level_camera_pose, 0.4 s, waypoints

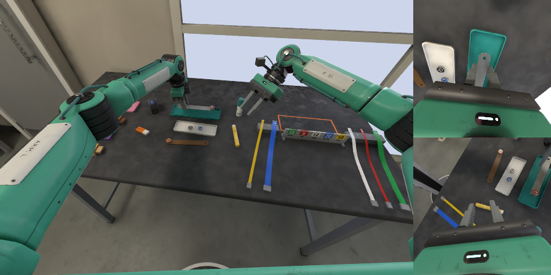R 149 408 519, -58 76 -29, -45 0 90, 36. L -102 513 686, 14 99 9, 14 -11 98, 24. Camera 564, 0 73 68, 100 0 0
R537602380442576471455500590036 L474628421514599509514489598024

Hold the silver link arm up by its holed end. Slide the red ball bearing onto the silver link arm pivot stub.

L474636422514598510514488598000
